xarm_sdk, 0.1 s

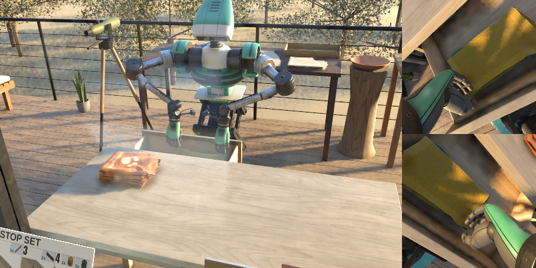R 379 -133 749, -47 -4 -88, 88 4 -47, 22, tips 15 28 124, 21 65 125, 4 65 125, -13 65 121, -28 68 109. L 375 103 747, -49 -4 -87, -87 0 49, 21, tips 15 -29 124, 21 -65 125, 4 -65 125, -12 -66 122, -27 -67 110. Base. Camera 2128 572 1733, -85 -28 -45, -30 95 -4
right.set_servo_cartesian([379.4, -132.8, 748.8, -151.9, 1.2, 93.0])
right.set_gripper_position(192)
right.move_thumb(14.8, 28.4, 124.3)
right.move_index(20.9, 65.0, 125.3)
right.move_middle(4.2, 65.1, 125.1)
right.move_ring(-12.7, 65.0, 121.3)
right.move_little(-27.9, 67.6, 109.3)
left.set_servo_cartesian([374.7, 103.5, 746.6, 150.7, -2.2, -88.9])
left.set_gripper_position(189)
left.move_thumb(15.0, -28.6, 124.3)
left.move_index(21.0, -64.9, 125.0)
left.move_middle(4.1, -64.9, 125.2)
left.move_ring(-12.0, -65.7, 121.9)
left.move_little(-27.1, -67.3, 109.5)
base.move(0.0, 0.0, 0.0)

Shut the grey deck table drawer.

right.set_servo_cartesian([380.0, -132.7, 768.2, -153.4, 0.7, 93.0])
right.set_gripper_position(191)
right.move_thumb(14.7, 28.0, 124.3)
right.move_index(21.0, 65.6, 125.5)
right.move_middle(4.5, 64.9, 125.7)
right.move_little(-27.2, 67.5, 109.0)
left.set_servo_cartesian([375.2, 103.5, 765.1, 152.2, -2.3, -89.0])
left.move_thumb(15.1, -28.1, 123.8)
left.move_index(21.2, -65.7, 125.0)
left.move_middle(4.1, -65.3, 124.9)
left.move_ring(-12.0, -65.8, 121.9)
left.move_little(-27.4, -66.8, 108.8)
base.move(0.0, 0.1, 0.0)
